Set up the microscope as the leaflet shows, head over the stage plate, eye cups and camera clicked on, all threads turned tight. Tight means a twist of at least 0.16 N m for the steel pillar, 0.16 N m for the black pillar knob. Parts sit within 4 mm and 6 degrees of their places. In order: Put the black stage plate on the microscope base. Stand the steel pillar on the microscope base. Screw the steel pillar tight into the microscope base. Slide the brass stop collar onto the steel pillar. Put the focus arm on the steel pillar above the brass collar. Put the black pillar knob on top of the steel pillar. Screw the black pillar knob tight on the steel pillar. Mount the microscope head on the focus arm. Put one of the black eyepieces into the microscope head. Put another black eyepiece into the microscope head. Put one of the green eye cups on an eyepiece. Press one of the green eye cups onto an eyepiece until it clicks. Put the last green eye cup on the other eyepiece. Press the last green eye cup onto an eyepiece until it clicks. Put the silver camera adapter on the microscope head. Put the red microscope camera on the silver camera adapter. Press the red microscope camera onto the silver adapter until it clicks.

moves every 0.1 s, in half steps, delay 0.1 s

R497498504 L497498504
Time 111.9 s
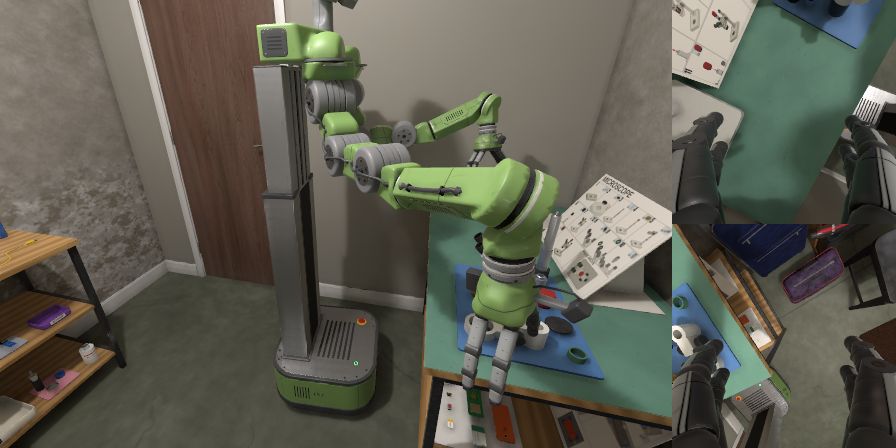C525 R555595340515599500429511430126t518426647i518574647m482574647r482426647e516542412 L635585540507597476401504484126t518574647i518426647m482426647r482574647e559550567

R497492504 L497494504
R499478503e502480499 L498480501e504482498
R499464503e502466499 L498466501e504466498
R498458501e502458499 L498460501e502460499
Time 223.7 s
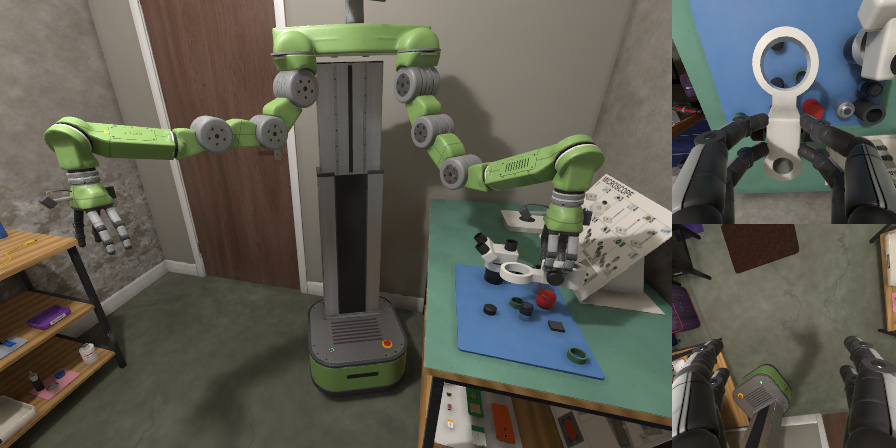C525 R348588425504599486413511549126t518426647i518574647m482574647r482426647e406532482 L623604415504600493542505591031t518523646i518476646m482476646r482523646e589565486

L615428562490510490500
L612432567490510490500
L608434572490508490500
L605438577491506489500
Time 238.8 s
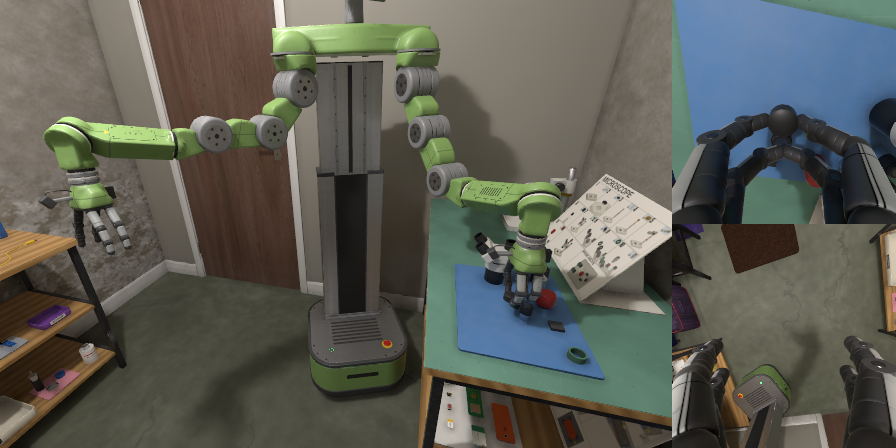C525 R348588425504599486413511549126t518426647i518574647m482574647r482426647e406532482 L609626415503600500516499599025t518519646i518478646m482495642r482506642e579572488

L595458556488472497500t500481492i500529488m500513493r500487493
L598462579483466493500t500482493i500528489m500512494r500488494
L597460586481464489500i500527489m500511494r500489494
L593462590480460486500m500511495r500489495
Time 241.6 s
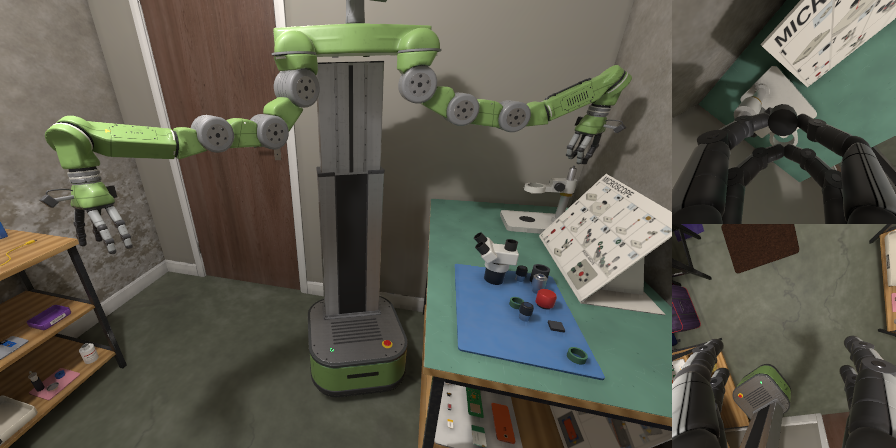C525 R348588425504599486413511549126t518426647i518574647m482574647r482426647e406532482 L711569536496599511414502450026t518520646i518478647m482494642r482507643e640532531

L502488511t500488496m500503499r500497499
L500498500498500499500
L500500500
hold
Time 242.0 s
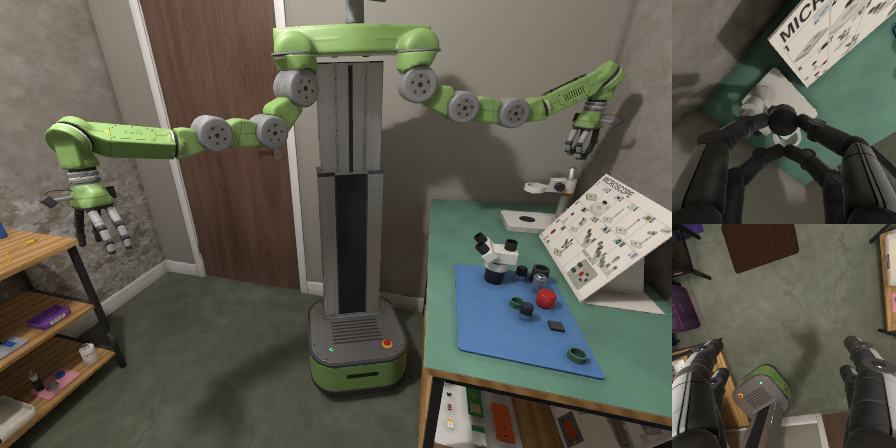C525 R348588425504599486413511549126t518426647i518574647m482574647r482426647e406532481 L711567538496600507413500452026t518520647i518478647m482494643r482507643e641529535

Lt500489496i500516495m500502499r500498499
B492503500
B478508500
B464514500
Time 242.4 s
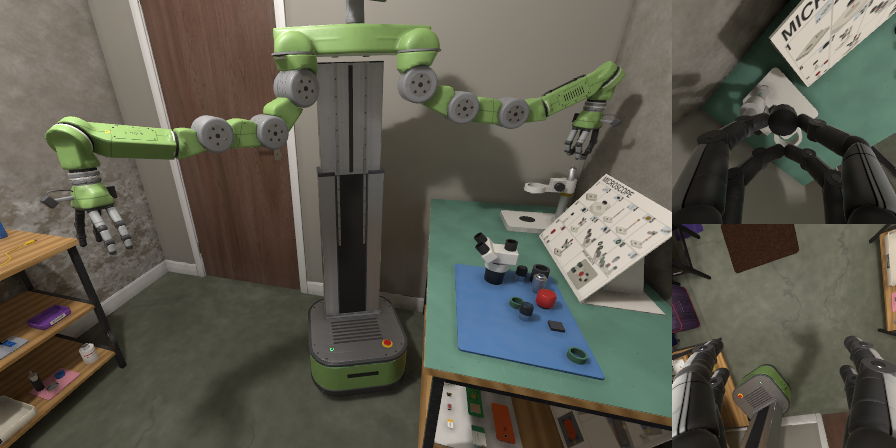C525 R348589426504599486413510549126t518426647i518574647m482574647r482426647e406532482 L711567539496600507413500452026t518520647i518478647m482494643r482507643e641530536

B455518500
B454519501
B461515501
B476509500
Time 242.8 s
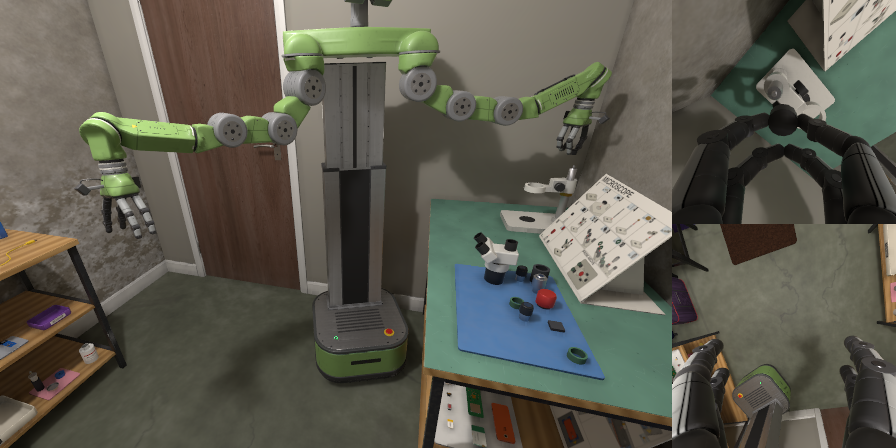C525 R353587444504599485413511549126t518426647i518574647m482574647r482426647e411532500 L716567557496600506413500451026t518520647i518478647m482494643r482507643e646530554

hold
hold
hold
hold
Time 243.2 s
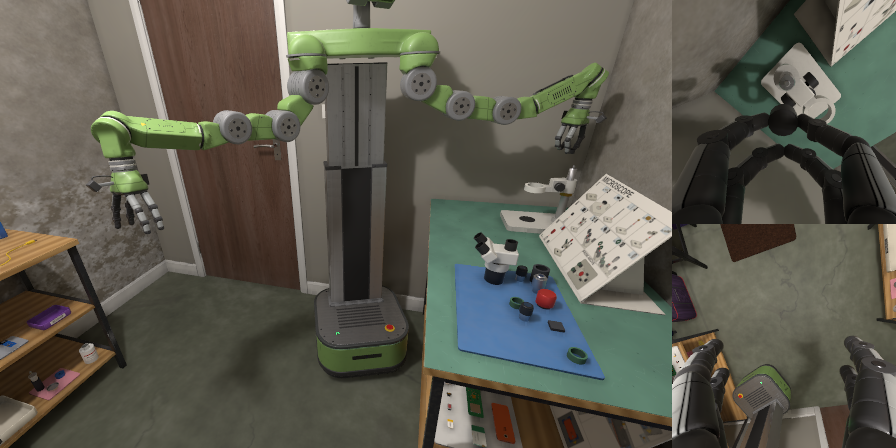C525 R355587450504599485413511549126t518426647i518574647m482574647r482426647e412532505 L718567563496600506413500451026t518520647i518478647m482494643r482507643e647530559

hold
hold
hold
hold
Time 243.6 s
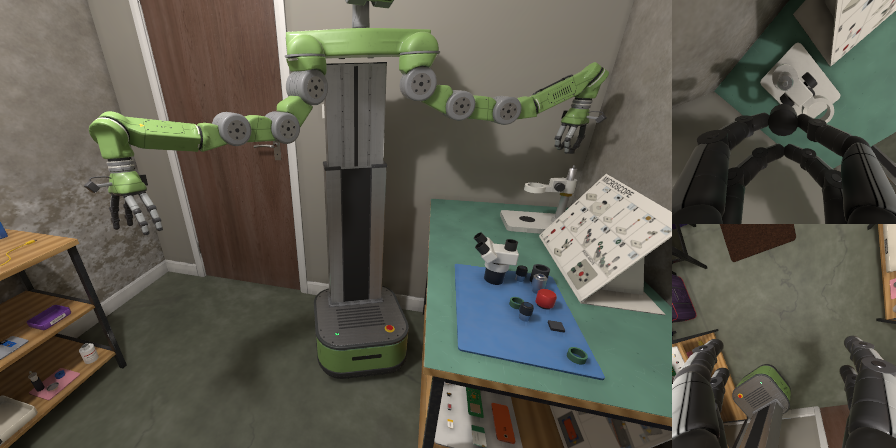C525 R354588449504599486413511549126t518426647i518574647m482574647r482426647e412532506 L718567563496600507413500451026t518520647i518478647m482494643r482507643e647530560

hold
hold
L503512485
L509526477
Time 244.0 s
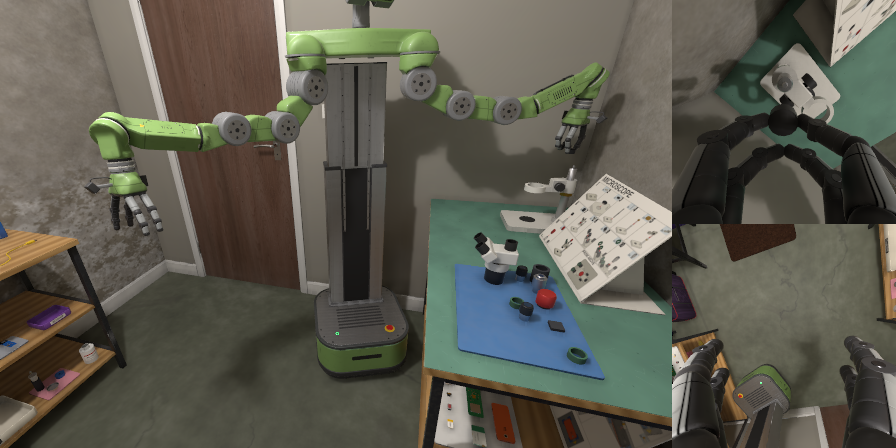C525 R355588449504599486413511549126t518426647i518574647m482574647r482426647e412532506 L718567562496600507413500451026t518520647i518478647m482494643r482507643e647530560

L513540470498500499500
L515542471
L509532480
L503516492
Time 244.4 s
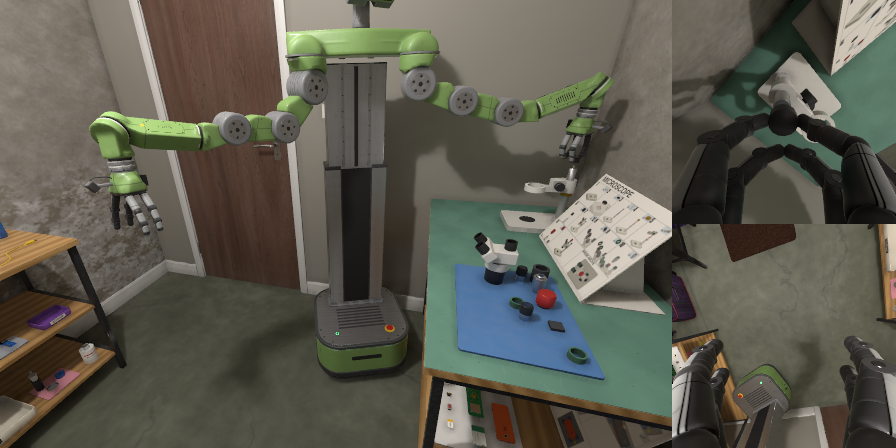C525 R355588449504599486413511549126t518426647i518574647m482574647r482426647e412532506 L720575556496600506413500451026t518520647i518478647m482494643r482507643e648531556

L498506499
L498504503
L498506503
L499510504
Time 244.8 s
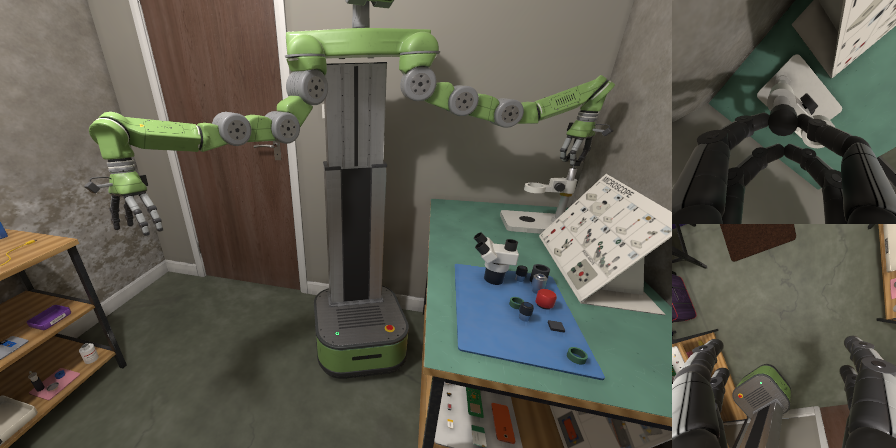C525 R355588449504599486413511549126t518426647i518574647m482574647r482426647e412532506 L721577555497600506413500452026t518520647i518478647m482494643r482507643e648532556

L499512502
L499510502
L499510502
hold
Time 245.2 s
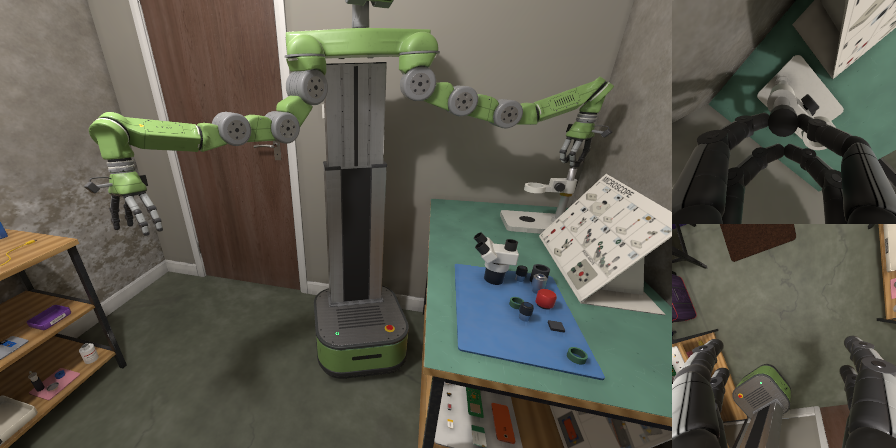C525 R354588449504599486413511549126t518426647i518574647m482574647r482426647e412532506 L721578555497600506413501452026t518520646i518478647m482494643r482507643e648532556

hold
L498500503t500488496i500517495m500503499r500497499
L498492503
L499486502
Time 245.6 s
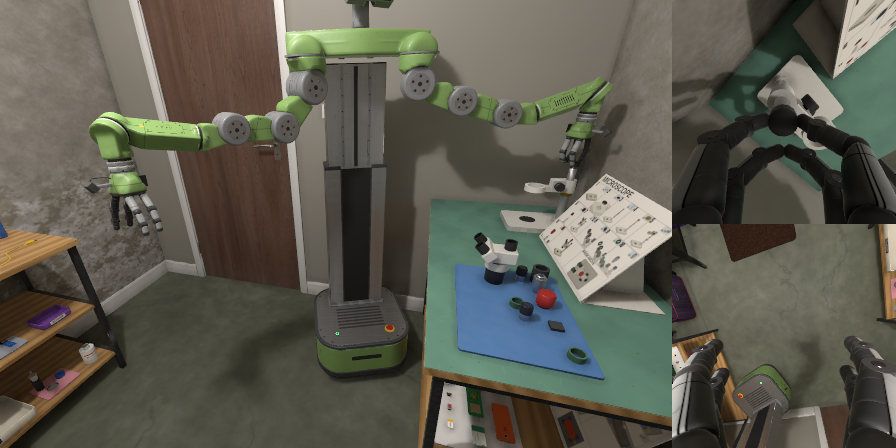C525 R355588449504599486413511549126t518426647i518574647m482574647r482426647e412532506 L720578555497600506413500451026t518519646i518478647m482494643r482507643e648532556

L499480504
L492478512
L486480520t500489496i500516495m500502499r500498499
L485490526
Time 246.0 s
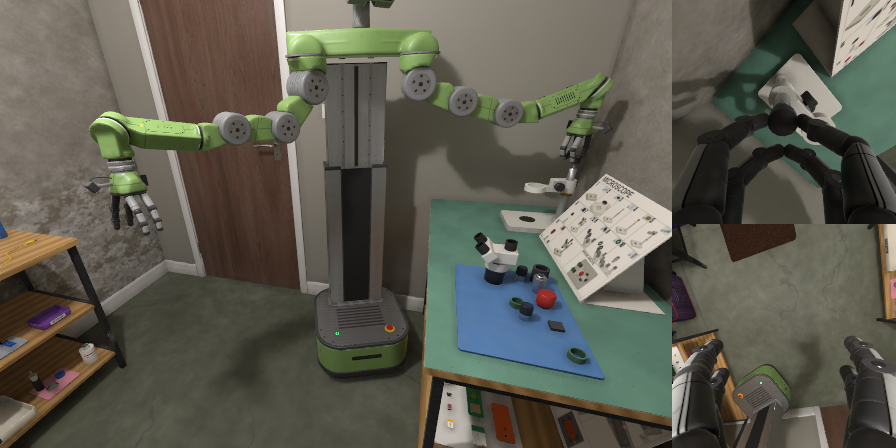C525 R355588449504599486413510549126t518426647i518574647m482574647r482426647e412532506 L720575556497600506413500451026t518519646i518477647m482494643r482507643e648532556

L485496529
L486500524
L490500518
hold
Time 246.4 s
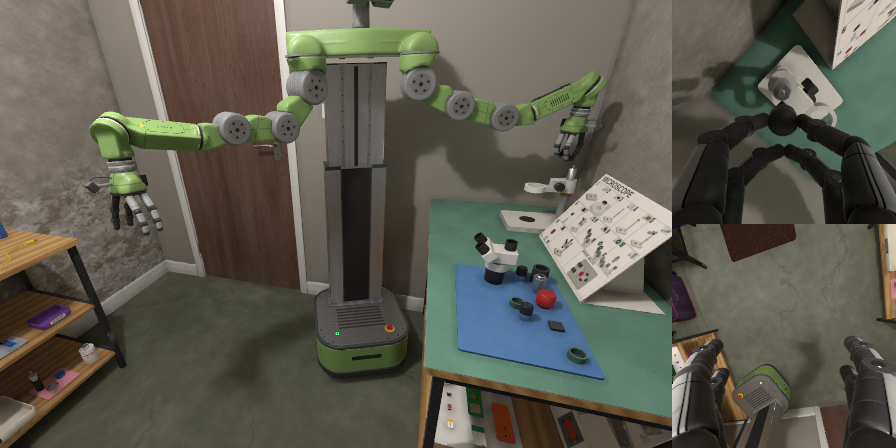C525 R355588449504599486413511549126t518426647i518574647m482574647r482426647e412532506 L717574561497600506413500451026t518519646i518477647m482494643r482507643e646535559

L498498503
hold
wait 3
L498498503
L497498505
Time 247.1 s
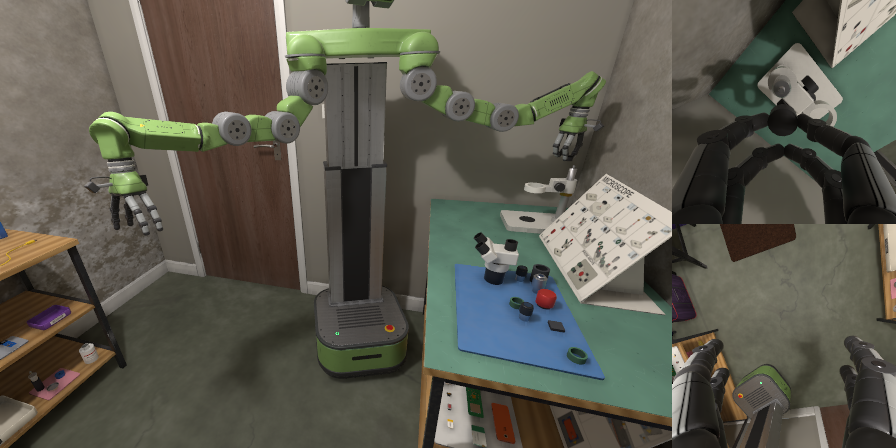C525 R355588449504599486413511549126t518426647i518574647m482574647r482426647e412532506 L717574561497600506413500451026t518519646i518477647m482494643r482507643e646536559

L497498505
hold
hold
L507504490
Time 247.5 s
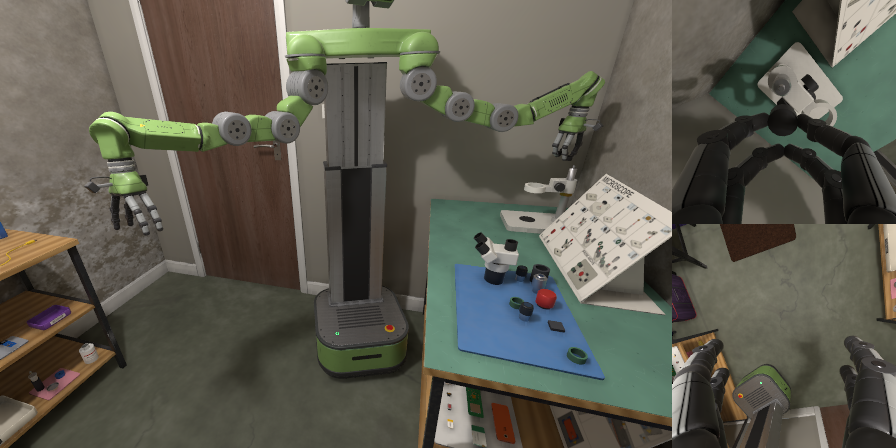C525 R355588449504599486413511549126t518426647i518574647m482574647r482426647e412532506 L717574562497600506413500451026t518519646i518477647m482494643r482507643e646536560

L515510479
L519514472
L518516474498500499500
L511512484
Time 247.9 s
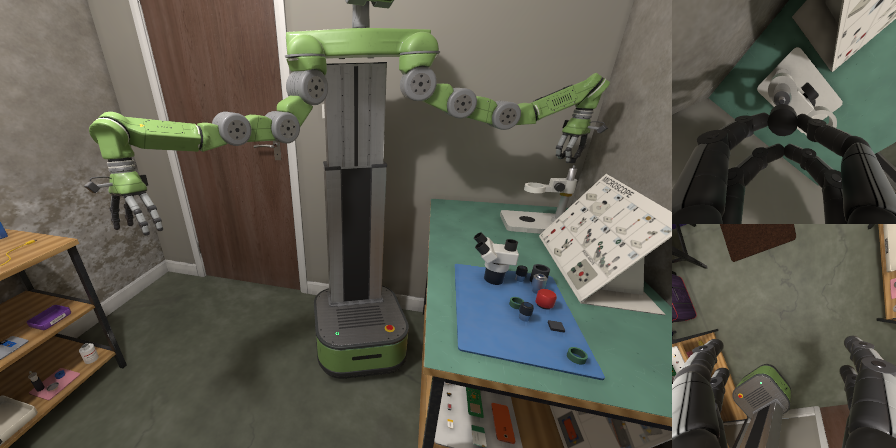C525 R355588449504599486413511549126t518426647i518574647m482574647r482426647e412532506 L719576558496600506413500451026t518519646i518477647m482494643r482507643e647533558

L505508496
L499510504
L498514503
L499512502
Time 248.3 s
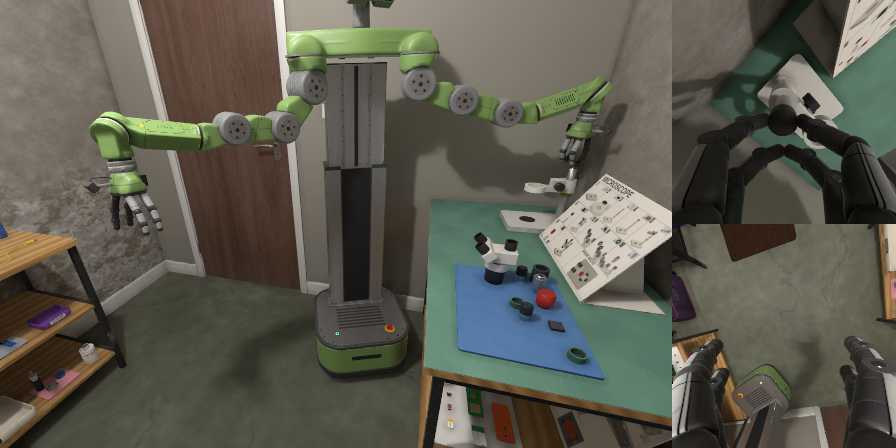C525 R355588449504599486413511549126t518426647i518574647m482574647r482426647e412532506 L721578556497600506413500451026t518519646i518477647m482494643r482507643e648532557

hold
hold
hold
L502502504500530500500
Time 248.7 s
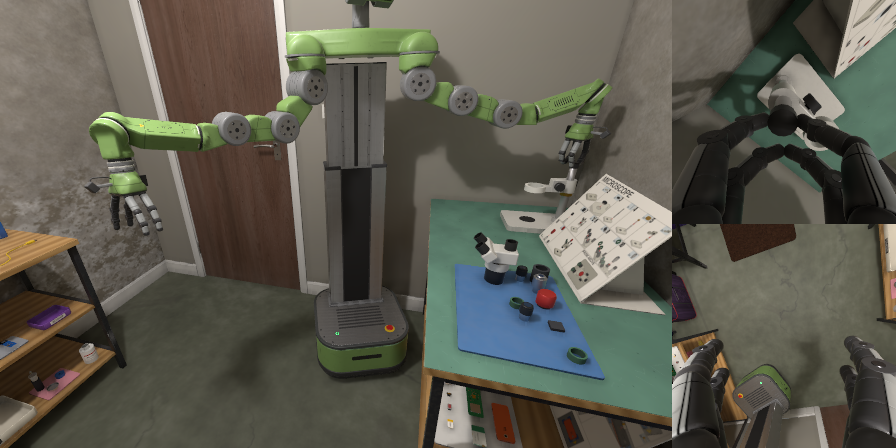C525 R355588449504599486413511549126t518426647i518574647m482574647r482426647e412532506 L721580556497600506413500451026t518519646i518477647m482494643r482507643e648533557

L508502506500564500500
L511502505500594500500
L514500505500610500500
L514502500500618500500
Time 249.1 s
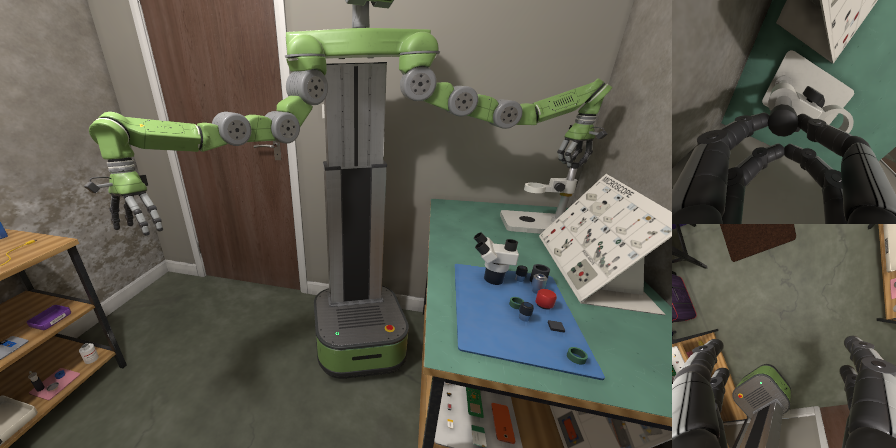C525 R355588449504599486413511549126t518426647i518574647m482574647r482426647e412532506 L722580557500600506401500488026t518519646i518477647m482494643r482507643e647533557

L515502496501618498500
L513500492501618498500
L511500491500618500500
L508502488500620500500
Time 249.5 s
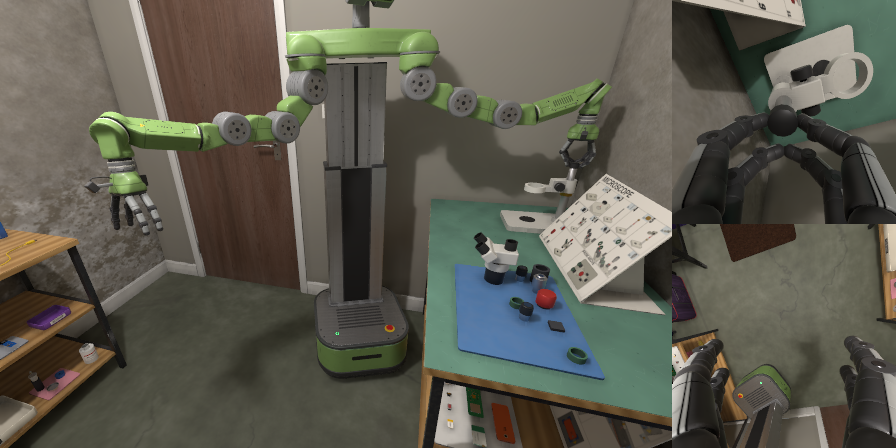C525 R355588449504599486413511549126t518426647i518574647m482574647r482426647e412532506 L726580556505600505425501566026t518519646i518477647m482494643r482507643e647533557

L505502486500620500500
L501500484501618498500
L499500484500618500500
L493502485500618500500
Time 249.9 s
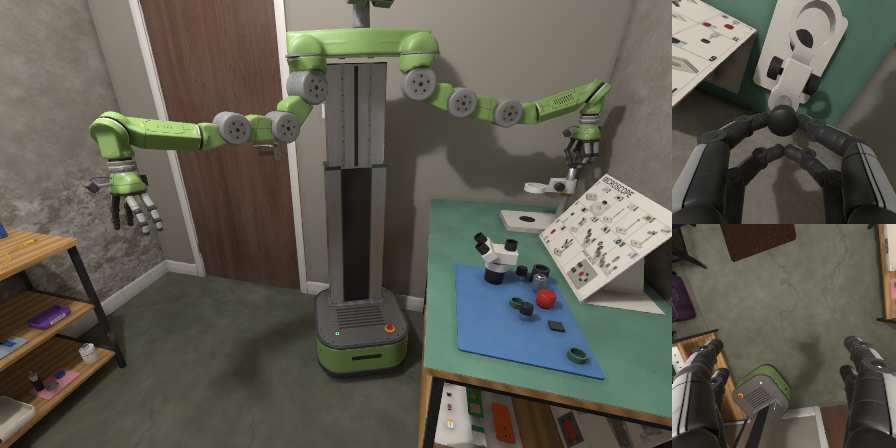C525 R355588449504599486413511549126t518426647i518574647m482574647r482426647e412532506 L728580553507600500500500600026t518519646i518477647m482494643r482507643e648532557

L490500486500618500500
L488502489500620500500
L485500490500620500500
L482500495500618500500
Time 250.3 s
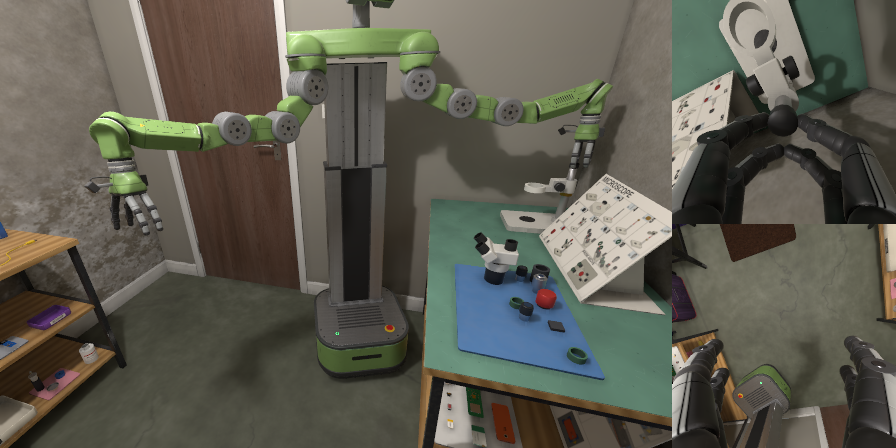C525 R355588449504599486413511549126t518426647i518574647m482574647r482426647e412532506 L727580550505600495567500574026t518519646i518478647m482494643r482507643e648530557

L482502498500618500500
L482500502500618500500
L481500504500618500500
L483500508500618500500
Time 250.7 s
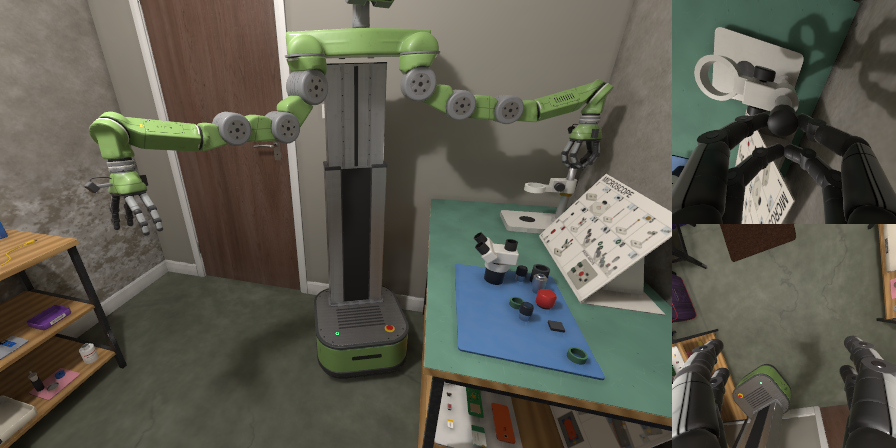C525 R355588449504599486413511549126t518426647i518574647m482574647r482426647e412532506 L723580548499600493599500488026t518520646i518478647m482494643r482507643e647528556

L485500511500620500500
L485500514500620500500
L489500516500618500500
L492500519500618500500
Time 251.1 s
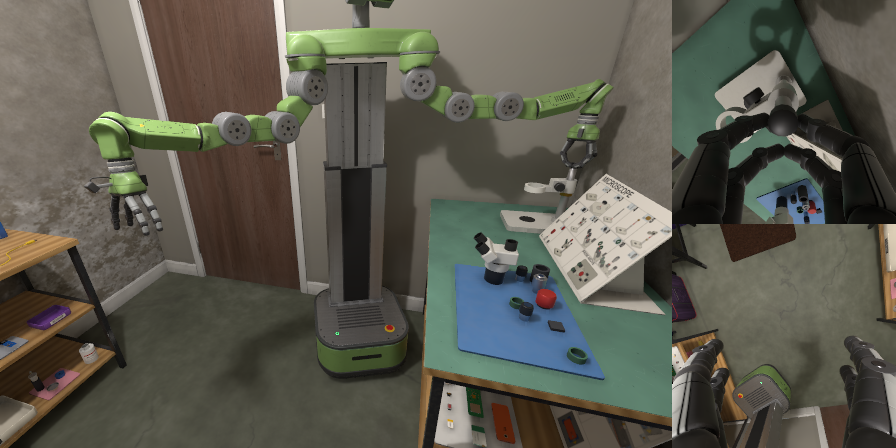C525 R355588449504599486413511549126t518426647i518574647m482574647r482426647e412532506 L720580549495600496557500418026t518520646i518478647m482494643r482507643e647526556

L496500519500616500500
L499500516500602500500
L500500514500582500500
L500500510500548500500
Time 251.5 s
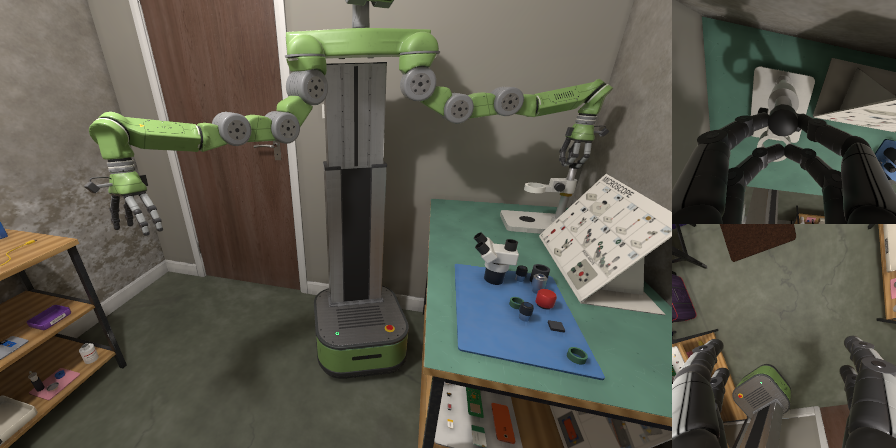C525 R355588449504599486413511549126t518426647i518574647m482574647r482426647e412532506 L719580552494600501488500401026t518520646i518478647m482494643r482507643e646521557

L501500506500520500500
hold
L499500502
Lt500491497i500512496
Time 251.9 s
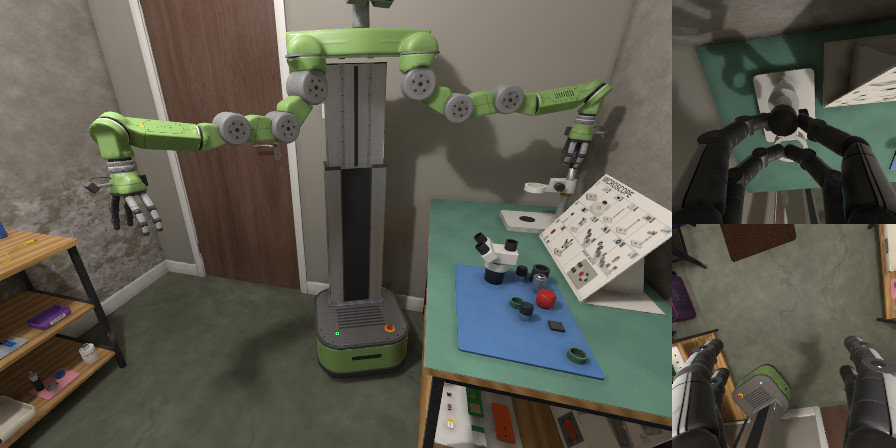C525 R355588449504599486413511549126t518426647i518574647m482574647r482426647e412532506 L719580554494600503459500409026t519520646i518478647m482494643r482507643e646520557

L499500502500498500500t500497499i500504499m500501500r500499500
L499498502t500501500i500499500m500499500r500501500
Lt500501500i500499500m500498500r500502500e503506499
Lt500502500i500498500m500498500r500502500
Lt500502500i500498500m500497500r500503500
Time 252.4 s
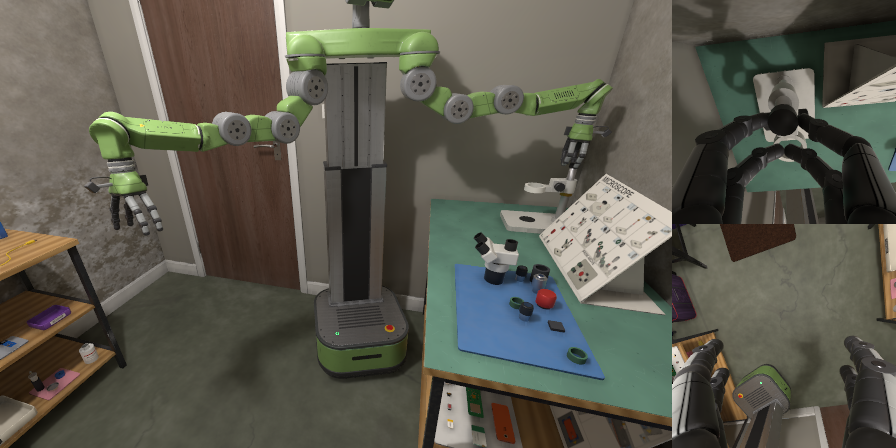C525 R355588449504599486413511549126t518426647i518574647m482574647r482426647e412532506 L719580554494600503460500409029t519521647i518476647m482493643r482508643e646521556

L499496502500496500500t500506500i500495500m500492501r500508501
L497500498500470500500t500508500i500493500m500483503r500516503
L497498493500438500500t500505500i500496500m500483503r500516503
L498500489499408502500i500499499m500487502r500512502
